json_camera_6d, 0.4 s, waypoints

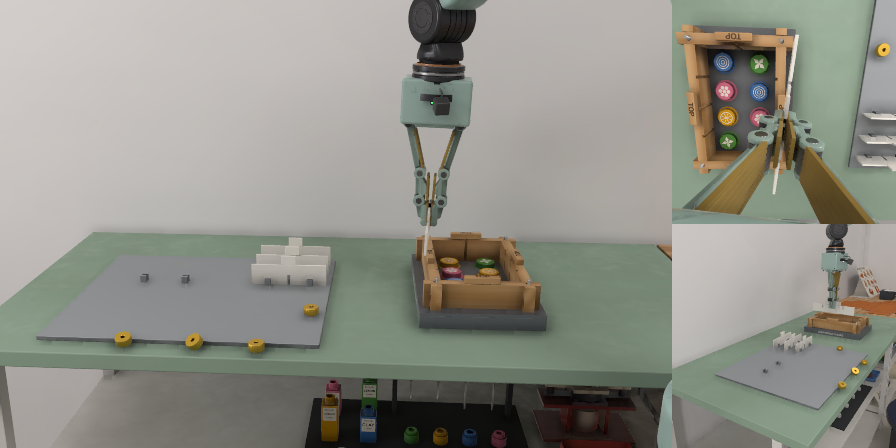R 169 -21 1346, -3 96 29, -99 -7 15, 3. Base. Camera 530, 0 -96 -29
{"arm": {"position": [0.169, -0.021, 1.346], "rotation": [-0.162, 0.279, -0.947, -0.986, -0.071, 0.148], "gripper": 0.003}, "base": [0.000, 0.000, 0.000]}

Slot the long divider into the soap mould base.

{"arm": {"position": [0.250, 0.000, 1.345], "rotation": [-0.052, 0.286, -0.957, -0.999, -0.016, 0.050], "gripper": 0.000}, "base": [0.000, 0.000, 0.000]}
